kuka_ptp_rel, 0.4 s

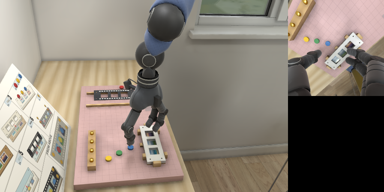R joints 121 14 -127 107 -54 20 -51, 716 6 953, 0 0 -100, -62 -78 0, 74, tips 0 -56 177, 15 40 171, -15 41 171. Torso joints 661. Camera 690 642 1502, 4 -84 -55, -99 -9 6

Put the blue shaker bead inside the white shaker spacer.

PTP_REL {A1 0.17, A2 -1.23, A3 -0.87, A4 -1.73, A5 0.54, A6 0.91, A7 -14.16}
GRIP(40.9)
SET_thumb({thumb_x 0.0, thumb_y 14.3, thumb_z -14.7})
SET_index({index_x 0.0, index_y -14.2, index_z -3.5})
SET_middle({middle_x 0.0, middle_y -14.2, middle_z -3.5})
